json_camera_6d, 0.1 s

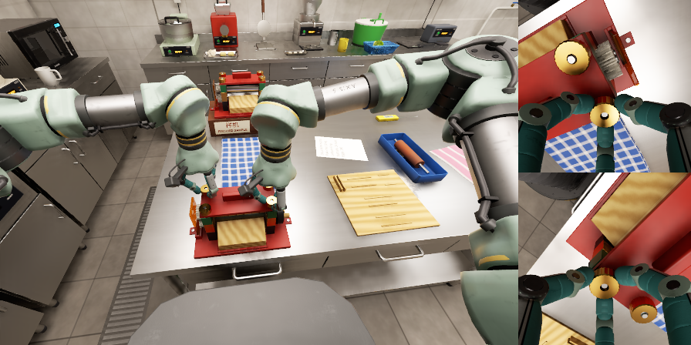R 32 69 516, 0 71 70, -33 -66 67, 24, tips 0 -20 146, 17 10 146, -17 10 146. L -141 42 543, -1 71 70, -98 12 -13, 23, tips 0 20 146, 17 -10 146, -18 -9 146. Base. Head -7 45. Camera 570, 0 -71 -71
{"right": {"position": [0.032, 0.069, 0.516], "rotation": [-0.944, 0.234, -0.234, -0.331, -0.661, 0.674], "gripper": 0.024, "thumb": [0.000, -0.020, 0.146], "index": [0.017, 0.010, 0.146], "middle": [-0.017, 0.010, 0.146]}, "left": {"position": [-0.141, 0.042, 0.543], "rotation": [0.179, 0.692, -0.699, -0.984, 0.122, -0.131], "gripper": 0.023, "thumb": [0.000, 0.020, 0.146], "index": [0.017, -0.010, 0.146], "middle": [-0.018, -0.009, 0.146]}, "base": [0.000, 0.000, 0.000], "head": [-0.121, 0.778]}

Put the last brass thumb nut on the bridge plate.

{"right": {"position": [0.032, 0.069, 0.517], "rotation": [-0.960, -0.196, 0.199, 0.279, -0.672, 0.686], "gripper": 0.009, "thumb": [0.000, -0.008, 0.141], "index": [0.003, 0.002, 0.139], "middle": [-0.003, 0.002, 0.139]}, "left": {"position": [-0.140, 0.042, 0.544], "rotation": [-0.427, 0.635, -0.644, -0.904, -0.305, 0.299], "gripper": 0.008, "thumb": [0.000, 0.007, 0.140], "index": [0.002, -0.003, 0.138], "middle": [-0.002, -0.001, 0.137]}, "base": [0.000, 0.000, 0.000], "head": [-0.120, 0.779]}
